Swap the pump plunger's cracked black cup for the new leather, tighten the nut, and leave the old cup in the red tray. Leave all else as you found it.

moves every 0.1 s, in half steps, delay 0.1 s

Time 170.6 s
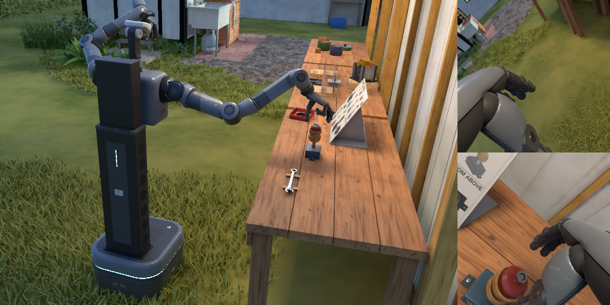C524 R605673739500600500599500486075t517500624i527590625m506594625r487540566e504670739 L385618924501600500469500405096t517513622i529394623m506393625r482393621e307623871

R499506502i499490500m500488500
R499506502t500510500i499490500m500488500
R499506502t500510500i499490500m500488500
R499504502t500510500i499488500m500488500
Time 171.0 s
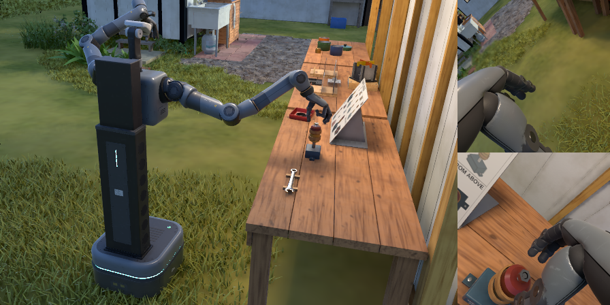C524 R605674740500600500599500486052t517511624i526579625m506581625r487540566e503671739 L385618924501600500469500405096t517513622i529394623m506393625r482393621e307623871

R499504502t500509500i499493500m500493500
R499506502t500509500i499494500m500494500
R499506502t500501499i500496499m500498499
R499506502t500500499i500498500m500498500
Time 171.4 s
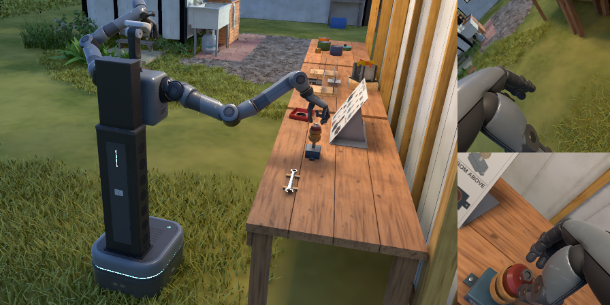C524 R605675740500600500599500486031t517522624i526570625m506570625r487540566e503672739 L385618924501600500469500405096t517513622i529394623m506393625r482393621e307623871

R499504502t500500499i500499500
R499504502t500506500i500498500m500498500r500500499
R499504502t500503501i500500499m500499500r500500501
R499504502t500501500i500499499m500498499r500500501
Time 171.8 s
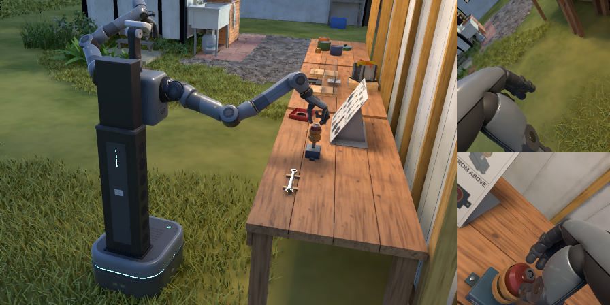C524 R605677741500600500599500486026t517525623i525567625m506569625r487540566e503673739 L385618924501600500469500405096t517513622i529394623m506393625r482393621e307623871

Rt500500501i500502500m500501500r500500501
R500502500t500501500m500501500
R500504500t500501500m500501500
hold
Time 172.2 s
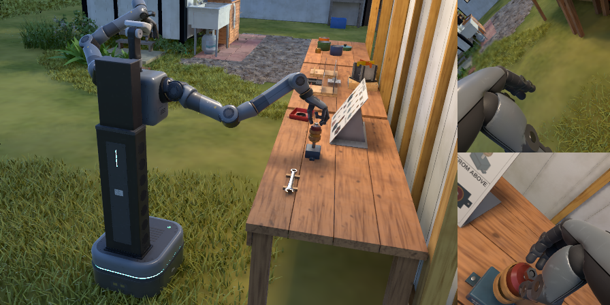C524 R605677741500600500599500486027t517525624i525569625m506569624r487540567e503674739 L385618924501600500469500405096t517513622i529394623m506393625r482393621e307623871

R499502502
hold
hold
R500502500
hold
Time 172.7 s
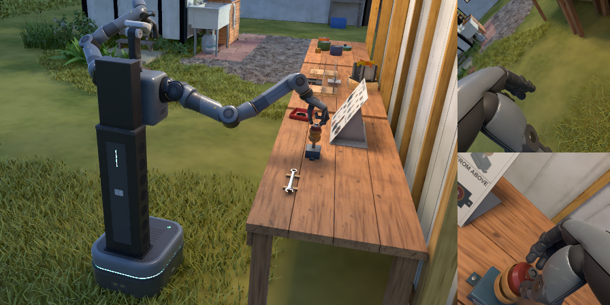C524 R604678741500600500599500486027t517525624i525569625m506569624r487540567e502674739 L385618924501600500469500405096t517513622i529394623m506393625r482393621e307623871

hold
R516500509
R532500521
R503500534
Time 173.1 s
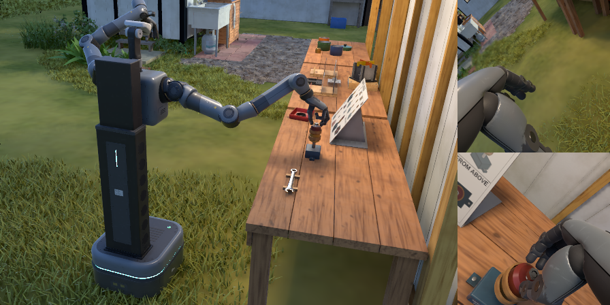C524 R606678742500600500599500486027t517525624i525569625m506569624r487540567e503673740 L385618924501600500469500405096t517513622i529394623m506393625r482393621e307623871

R455500536
R447498504
R466496459
R484500437m500499500e486502476
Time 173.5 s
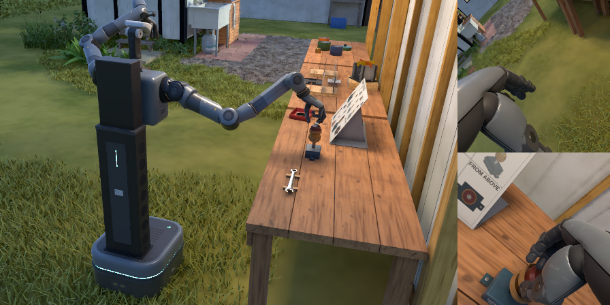C524 R601678747500600499599500486027t517525624i526569625m506569624r487540567e501678739 L385619924501600500469500405096t517513622i529394623m506393625r482393621e307623871

R492502419m500493499e489492475 L500498496
R519500437m500487498 L501496491
R552500475i499492499m500494499
R554500530i500496499m500499500 L499500502
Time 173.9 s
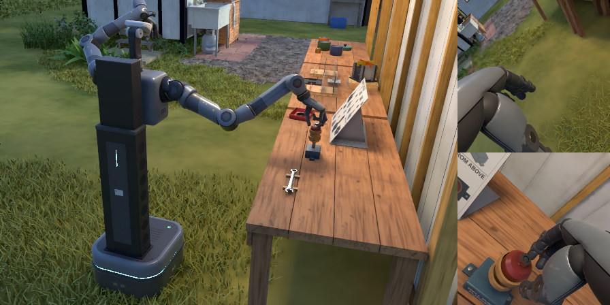C524 R602678735500600500599500486028t517525624i526572625m506569625r487540567e500675736 L385618924501600500469500405096t517513622i529394623m506393625r482393621e307623872

R530500571500500500500i500499500m500501500 L499502506
R488500576m500502500 L494502506
R452500562t506506500 L493500500
R448502513t503504500
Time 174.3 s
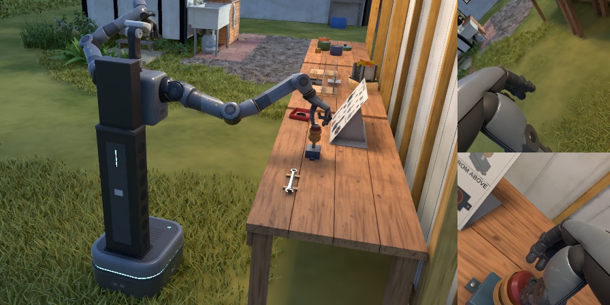C524 R606678746500600500599500486028t515523624i525569625m506568624r487540567e503675740 L385618924501600500468500405096t517513622i529394623m506393625r482393621e306623871

R468498460t501501500
R485498431e486502476 L504498498
R492502414e488492472
R518502430499504502500 L505496491
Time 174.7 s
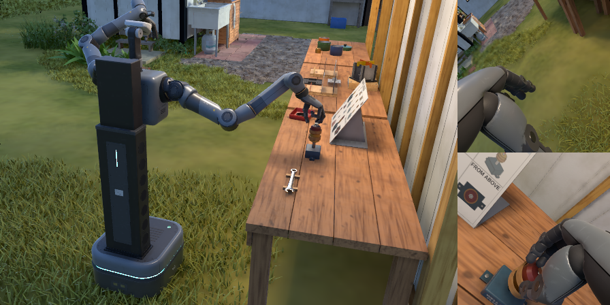C524 R601678742500600500599500488032t517525624i526569625m506578626r487540567e500677737 L384619925501600499469500405096t517513622i529394623m506393625r482393621e306623871

R552500468m500493499
R552500526i500496499m500498500
R531500574i500499500 L496504507
R488500579m500501500 L491504507
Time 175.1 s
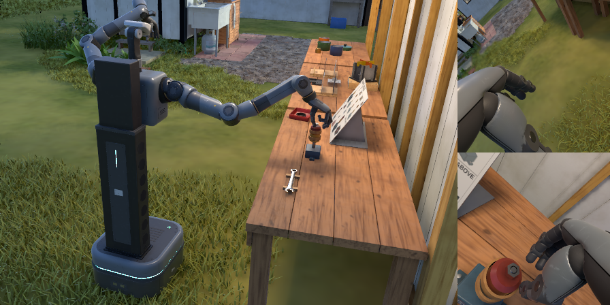C524 R608678737499600500599501486029t513523624i525568625m506568625r487540567e504670740 L386618923501600500468500405096t517513622i529394623m506393625r482393621e307623872

R452500567501498498500t505505500 L492500502
R450502514t503504500
R468498460t501501500
R483498430502502501500 L504498498
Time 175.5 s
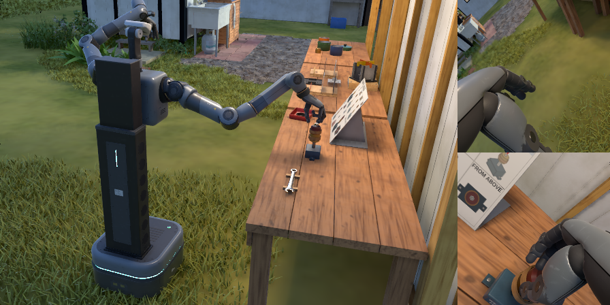C524 R601678748500600500599500487027t516525624i525569625m506569625r487540567e501677739 L384619924501600500469500405096t517513622i529394623m506393625r482393621e306623871

R490502415499504502500e487496474 L505498496
R490502427 L505496491
R489500452499506502500m500492498
Ri499492499m500498500
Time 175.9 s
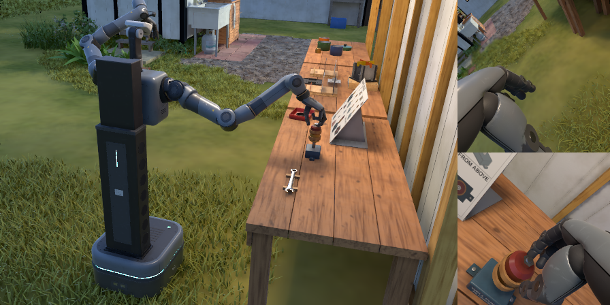C524 R600678736500600500599500487031t517525624i526574626m506570625r487540567e499677735 L385619925501600500469500405096t517513622i529394623m506393625r482393621e307623872

R501500510498500499500i500498500 L495502504
R503500518 L494504506
R502500513500498500500i500501500 L493500500
L495498497
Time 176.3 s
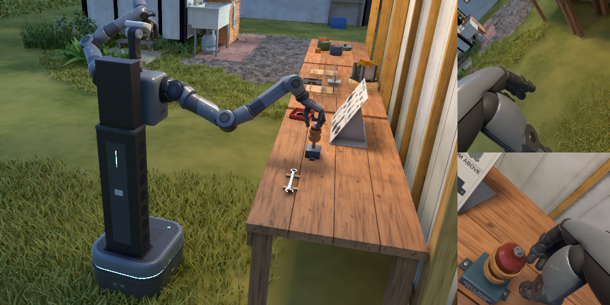C524 R599678734500600500599500486026t517525624i525568625m506568625r487540567e499678734 L385619924501600500468500405096t517513622i529394623m506393625r482393621e307623872

R501500498 L499498497
R530500501
R563500507 L502502504
R555500528 L503502502
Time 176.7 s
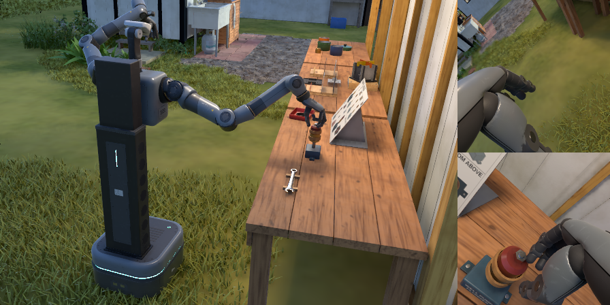C524 R604678735500600501599500487026t517525624i525568625m506568625r487540567e503672738 L384618924501600500469500405096t517513622i529394623m506393625r482393621e307623871

R526500555
R484500563
R450500557t506507500
R450502514t503504500
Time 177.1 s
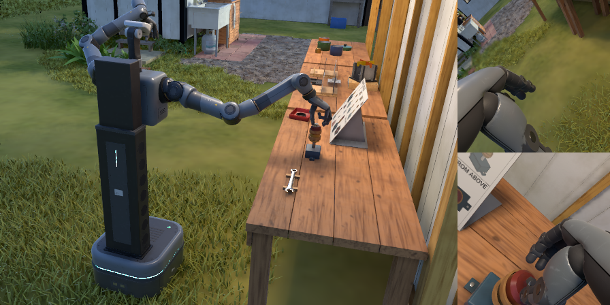C524 R607678743500600500599500487030t514522624i525568625m506568625r487540567e504672740 L385618923501600500468500405096t517513622i529394623m506393625r482393621e307623872

R466500464e480518474
R483498434e483502474
R490502418 L500496496
R518502441501504503500t500499500 L501496494
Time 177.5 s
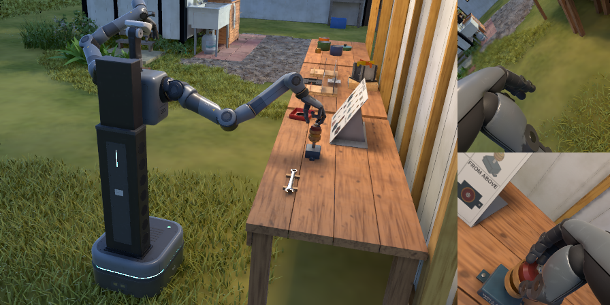C524 R601678742501600500599499488031t517526624i525568625m506578627r487540567e500677737 L384619925501600500469500405096t517513622i529394623m506393625r482393621e306623871

R553504478m500496499 L500498496
R554500530i500497499m500499499
R531500569498500499500 L497502505
R486498575m500501500 L492502505
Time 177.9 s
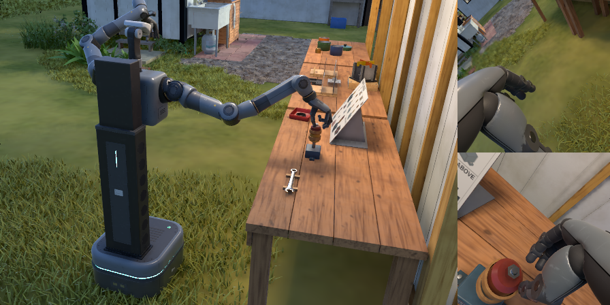C524 R608678735499600501599501486028t516524624i525569625m506568625r487540567e504669739 L386618923501600500468500405096t517513622i529394623m506393625r482393621e308623872

R449500563t505506499 L495500501
R449502516500500500500t503505499 L497500501
R468500463 L499500497
R484500433t501500500e485502475 L502498497
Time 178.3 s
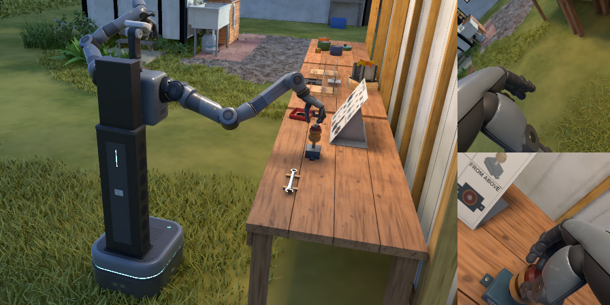C524 R601678747500600500599500487026t516525623i525568624m506569625r487540567e501677739 L384619924501600500469500405096t517513622i529394623m506393625r482393621e306623871

R489502417m500495499e487494474 L502498497
R488508430501504503500 L504496493
R493512461m500496499 L506498494
R500506493i500498500m500499500 L504500500
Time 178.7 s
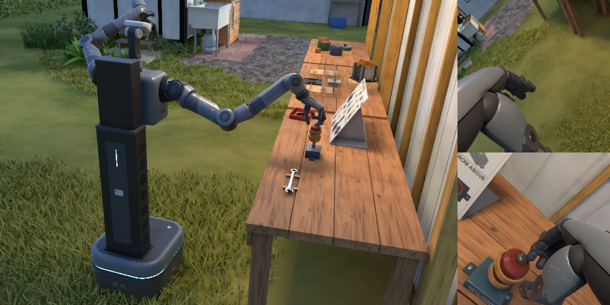C524 R599677734501600501599499487028t517525623i526570625m506569625r487540567e499677734 L384618924501600500469500405096t517513622i529394623m506393625r482393621e307623872

R503500511 L497502505
hold
R501496505 L493500500
R524498514
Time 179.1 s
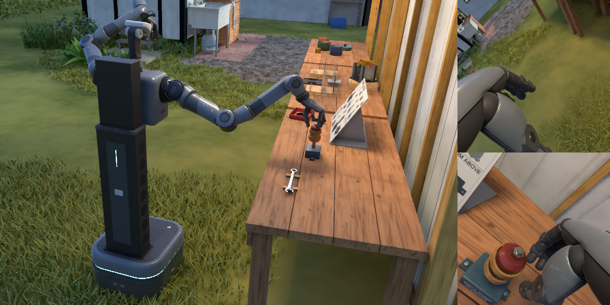C524 R599678734500600500599500486026t517525623i525568625m506568625r487540567e499677734 L385619924501600500468500405096t517513622i529394623m506393625r482393621e307623872

R553498529
R548498545
R522498553 L503502502
R490498548 L500500500
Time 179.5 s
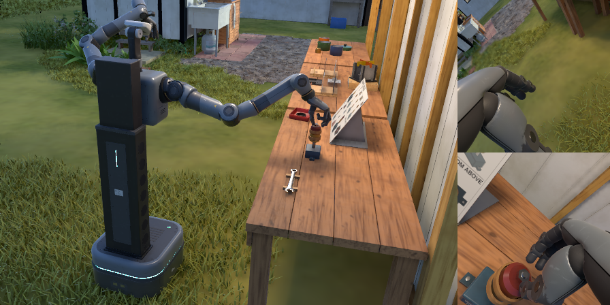C524 R607678741499600500599501486029t516523624i525568625m506568625r487540567e504671740 L385619924501600500469500405096t517513622i529394623m506393625r482393621e307623872

R465500535
R464502502 L499498497
R477500468
R489498452
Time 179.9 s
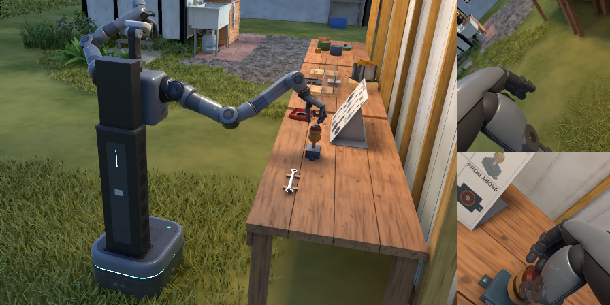C524 R602677746501600500599499486028t517525623i525568625m506570625r487540567e501676738 L385618924501600500469500405096t517513622i529394623m506393625r482393621e307623872

R494504443
R514508460m500496499 L500498496
R538506490
R541504524e518466517
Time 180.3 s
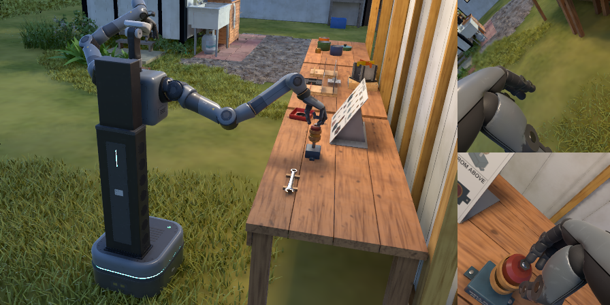C524 R603677737500600501599500486027t517525623i525568625m506568625r487540567e502673738 L384618924501600500469500405096t517513622i529394623m506393625r482393621e307623872

R522500550 L500502504
R490498552
R466500538m500501500
R465500505 L501498498
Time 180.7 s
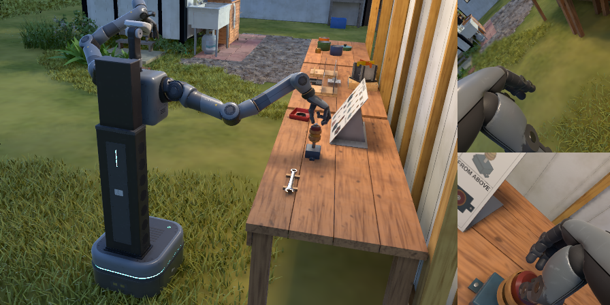C524 R606677745500600500599500486027t517524623i525568625m506568624r487540567e503672740 L385619924501600500469500405096t517513622i529394623m506393625r482393621e307623872

R479500469
R489498452
R494502443m500496499
R514506464m500496500
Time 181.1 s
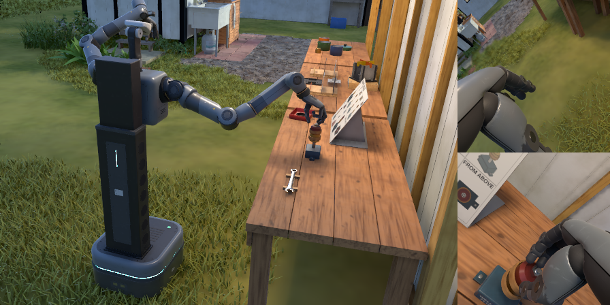C524 R602677742501600500599499486029t517525623i525568625m506572625r487540567e501676737 L385618924501600500469500405096t517513622i529394623m506393625r482393621e307623872

R538506490 L501500498
R540504523
R523500548
R491498550m500501500
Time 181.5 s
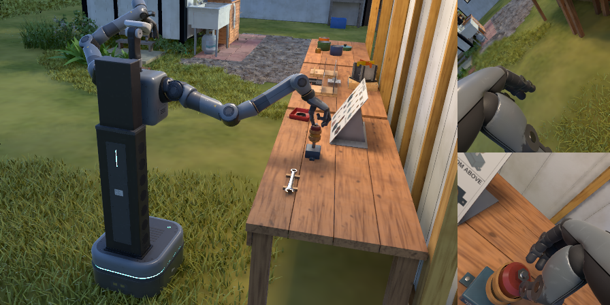C524 R607678740499600500599501486029t516522624i525568625m506568625r487540567e504671740 L385618924501600500468500405096t517513622i529394623m506393625r482393621e307623872

R464498537e483532485
R463500504
R479500469
R491498453
